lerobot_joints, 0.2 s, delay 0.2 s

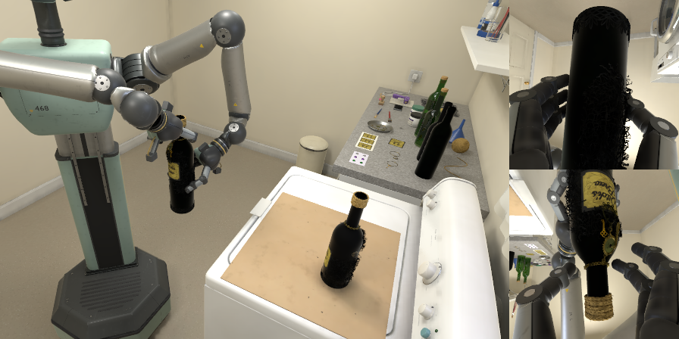R joints 114 -18 -105 60 -26 70 -23, 362 325 295, -64 42 -64, -55 -84 0, 50, tips 0 -35 145, 23 58 147, 0 33 148, -23 58 147. L joints 140 40 127 126 69 34 -19, 352 326 135, 35 -81 -47, 92 40 -1, 67, tips 0 45 145, 23 -39 147, 0 -40 147, -23 -36 147. Torso joints 783. Camera 1198 233 731, -78 31 -54, 31 95 8
{"right_j1.pos": 113.6, "right_j2.pos": -18.4, "right_j3.pos": -105.0, "right_j4.pos": 60.3, "right_j5.pos": -26.3, "right_j6.pos": 70.1, "right_j7.pos": -22.6, "right_grip.pos": 40, "right_thumb_x.pos": 0.0, "right_thumb_y.pos": -35.1, "right_thumb_z.pos": 144.7, "right_index_x.pos": 23.0, "right_index_y.pos": 58.0, "right_index_z.pos": 146.7, "right_middle_x.pos": 0.0, "right_middle_y.pos": 32.5, "right_middle_z.pos": 148.1, "right_ring_x.pos": -23.0, "right_ring_y.pos": 58.0, "right_ring_z.pos": 146.7, "left_j1.pos": 140.2, "left_j2.pos": 40.0, "left_j3.pos": 126.6, "left_j4.pos": 125.6, "left_j5.pos": 68.9, "left_j6.pos": 33.8, "left_j7.pos": -18.9, "left_grip.pos": 53, "left_thumb_x.pos": 0.0, "left_thumb_y.pos": 44.7, "left_thumb_z.pos": 144.9, "left_index_x.pos": 23.0, "left_index_y.pos": -38.7, "left_index_z.pos": 146.8, "left_middle_x.pos": 0.0, "left_middle_y.pos": -39.5, "left_middle_z.pos": 146.9, "left_ring_x.pos": -23.0, "left_ring_y.pos": -36.3, "left_ring_z.pos": 146.7, "t1.pos": 783.1}

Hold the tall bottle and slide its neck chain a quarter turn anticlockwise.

{"right_j1.pos": 114.6, "right_j2.pos": -17.7, "right_j3.pos": -105.5, "right_j4.pos": 58.9, "right_j5.pos": -26.2, "right_j6.pos": 72.7, "right_j7.pos": -22.9, "right_grip.pos": 43, "right_thumb_x.pos": 0.0, "right_thumb_y.pos": -36.4, "right_thumb_z.pos": 144.7, "right_index_x.pos": 23.0, "right_index_y.pos": 58.0, "right_index_z.pos": 146.8, "right_middle_x.pos": 0.0, "right_middle_y.pos": 35.5, "right_middle_z.pos": 147.1, "right_ring_x.pos": -23.0, "right_ring_y.pos": 58.0, "right_ring_z.pos": 146.8, "left_j1.pos": 140.3, "left_j2.pos": 39.8, "left_j3.pos": 126.5, "left_j4.pos": 125.7, "left_j5.pos": 69.0, "left_j6.pos": 33.9, "left_j7.pos": -18.9, "left_grip.pos": 41, "left_thumb_x.pos": 0.0, "left_thumb_y.pos": 24.8, "left_thumb_z.pos": 141.9, "left_index_x.pos": 23.0, "left_index_y.pos": -25.7, "left_index_z.pos": 144.8, "left_middle_x.pos": 0.0, "left_middle_y.pos": -25.5, "left_middle_z.pos": 144.9, "left_ring_x.pos": -23.0, "left_ring_y.pos": -28.3, "left_ring_z.pos": 145.8, "t1.pos": 783.3}
